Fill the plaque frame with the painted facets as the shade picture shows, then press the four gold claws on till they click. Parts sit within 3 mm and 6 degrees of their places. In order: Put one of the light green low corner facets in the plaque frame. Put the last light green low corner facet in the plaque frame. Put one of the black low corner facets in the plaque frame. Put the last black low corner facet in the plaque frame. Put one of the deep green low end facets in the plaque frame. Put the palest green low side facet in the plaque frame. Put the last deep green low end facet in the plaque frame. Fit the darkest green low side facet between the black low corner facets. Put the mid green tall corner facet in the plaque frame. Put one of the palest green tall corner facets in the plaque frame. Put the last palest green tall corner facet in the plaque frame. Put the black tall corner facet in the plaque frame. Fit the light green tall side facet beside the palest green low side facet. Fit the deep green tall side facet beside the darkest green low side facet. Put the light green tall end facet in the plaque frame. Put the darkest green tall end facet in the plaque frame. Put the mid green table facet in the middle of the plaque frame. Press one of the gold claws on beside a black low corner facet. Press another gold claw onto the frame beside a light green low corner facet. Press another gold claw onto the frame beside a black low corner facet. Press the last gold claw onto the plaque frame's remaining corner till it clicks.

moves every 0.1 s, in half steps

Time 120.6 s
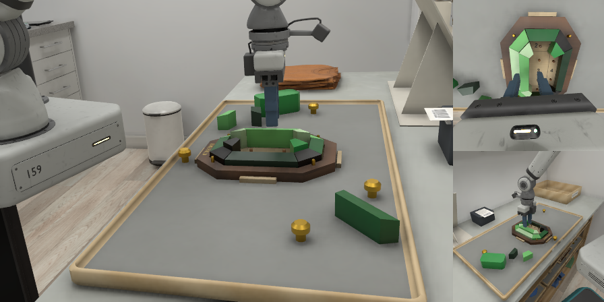C520 R514569456500600500490500400036e451441456

R528498402500416500500
R529500397498410501500
R528500395498408501500
R528500395498406501500
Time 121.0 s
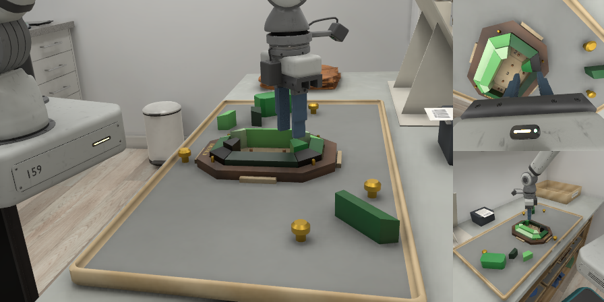C520 R519568439500600500541500409036e454444446

R530500395500406500500
R531500397499408498500
R531498397499408498500
R529500397498408499500
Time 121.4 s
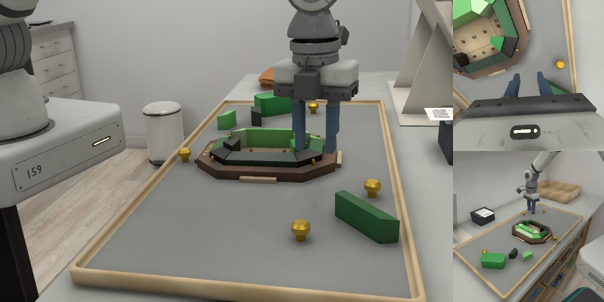C520 R525568418500600501587500452036e458450436

R528504395498406501500
R529508397498408501500
R527514406500416500500
R524516419499428498500
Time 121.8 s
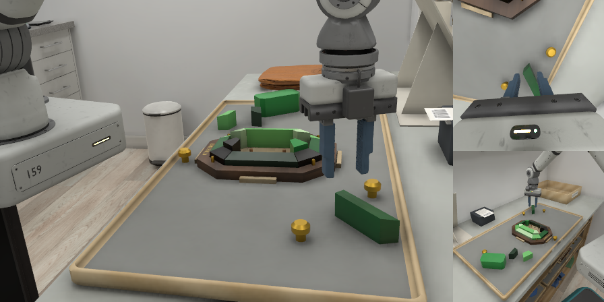C520 R532570395499600501598501520036e463458426

R516514444499450498500
R508510469498470499500
R503506489
hold
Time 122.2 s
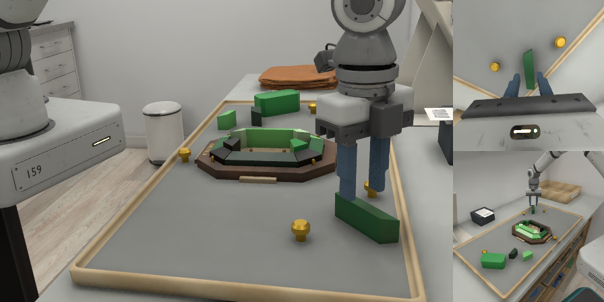C520 R535572388500600500590500544036e465462421

R500500500500500500500
hold
hold
hold
R501514502
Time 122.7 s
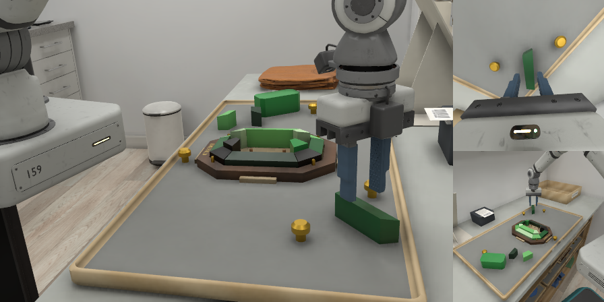C520 R535572388500600500590500544036e465462421

R503526503
R503532503
R502526501
R498514501
